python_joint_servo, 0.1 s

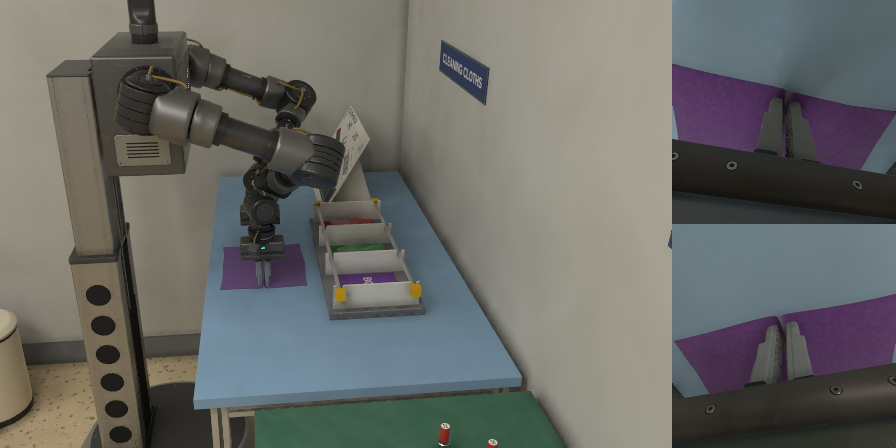R joints 73 7 -125 117 -63 -31 108, 301 -107 814, 0 0 -100, -100 1 0, 7. L joints 71 9 -122 116 -66 -32 105, 302 107 814, 0 0 -100, 100 -2 0, 6. Torso joints 836. Base. Camera 275 -1632 1662, 13 90 -41, 99 -13 1
right.servo_j([1.278, 0.126, -2.188, 2.038, -1.098, -0.546, 1.883])
right.gripper.move(0.007)
left.servo_j([1.245, 0.151, -2.135, 2.032, -1.150, -0.555, 1.837])
left.gripper.move(0.006)
torso.move(0.836)
base.move(0.000, 0.000, 0.000)

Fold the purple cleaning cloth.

right.servo_j([1.276, 0.126, -2.188, 2.035, -1.097, -0.547, 1.880])
right.gripper.move(0.004)
left.servo_j([1.242, 0.153, -2.136, 2.027, -1.147, -0.556, 1.830])
left.gripper.move(0.008)
